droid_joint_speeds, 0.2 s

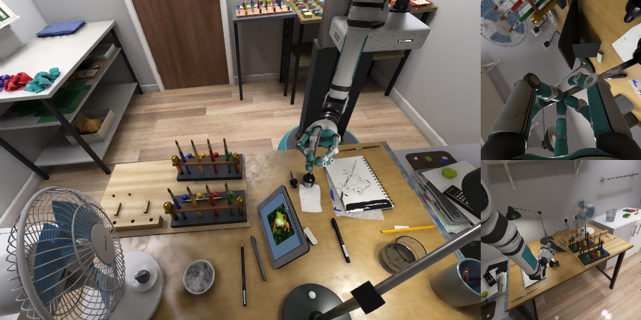R joints 26 54 111 1 -65 -90, 690 -307 156, 88 -44 -17, 44 90 0, 6, tips 0 -7 131, 28 -4 148, 6 12 134, -7 12 134, -29 -6 149. Torso joints 699. Base. Camera 1112 -471 668, -65 -7 -76, -2 100 -7

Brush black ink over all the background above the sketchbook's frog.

[0.00, -0.29, 0.06, 0.01, 0.23, 0.00, 1.00, 0.000, 0.000, 0.000, 0.000, 0.000, 0.000, 0.000, 0.000, 0.000, 0.000, 0.000, 0.000, 0.000, 0.000, 0.000, 0.000, 0.000, 0.000, 0.00]
